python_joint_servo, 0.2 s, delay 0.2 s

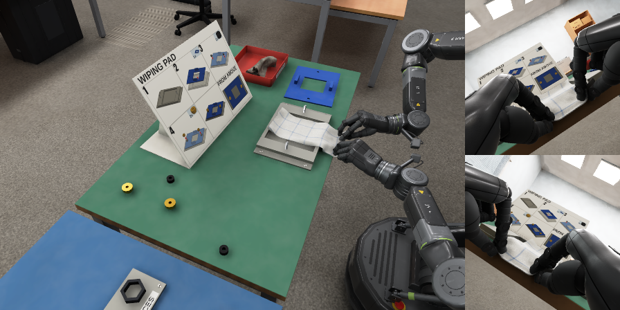R joints 70 32 -118 119 -43 -79 117, 449 -16 9, 68 32 -65, 64 17 75, 0, tips 13 45 124, 25 52 126, 7 58 124, -10 40 60, -21 40 54. L joints 34 46 -76 122 -53 -51 101, 448 66 12, 68 -34 -65, -63 18 -75, 0, tips 14 -39 125, 23 -49 125, 7 -50 126, -10 -40 59, -21 -40 53. Torso joints 224. Base. Camera 467 858 720, 28 -65 -71, -92 -40 0
right.servo_j([1.219, 0.566, -2.067, 2.075, -0.755, -1.385, 2.042])
right.gripper.move(0.000)
right.move_thumb(0.013, 0.045, 0.124)
right.move_index(0.025, 0.052, 0.126)
right.move_middle(0.007, 0.058, 0.124)
right.move_ring(-0.010, 0.040, 0.060)
right.move_little(-0.021, 0.040, 0.054)
left.servo_j([0.590, 0.810, -1.330, 2.127, -0.924, -0.884, 1.760])
left.gripper.move(0.000)
left.move_thumb(0.014, -0.039, 0.125)
left.move_index(0.023, -0.049, 0.125)
left.move_middle(0.007, -0.050, 0.126)
left.move_ring(-0.010, -0.040, 0.059)
left.move_little(-0.021, -0.040, 0.053)
torso.move(0.224)
base.move(0.000, 0.000, 0.000)

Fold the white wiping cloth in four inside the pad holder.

right.servo_j([1.235, 0.570, -2.091, 2.106, -0.765, -1.384, 2.042])
right.move_thumb(0.017, 0.061, 0.118)
right.move_index(0.021, 0.040, 0.121)
right.move_middle(0.006, 0.054, 0.122)
right.move_ring(-0.010, 0.041, 0.057)
right.move_little(-0.021, 0.041, 0.052)
left.servo_j([0.558, 0.816, -1.330, 2.170, -0.934, -0.942, 1.735])
left.move_thumb(0.017, -0.060, 0.117)
left.move_index(0.021, -0.040, 0.122)
left.move_middle(0.005, -0.041, 0.122)
left.move_ring(-0.010, -0.041, 0.057)
left.move_little(-0.022, -0.042, 0.051)
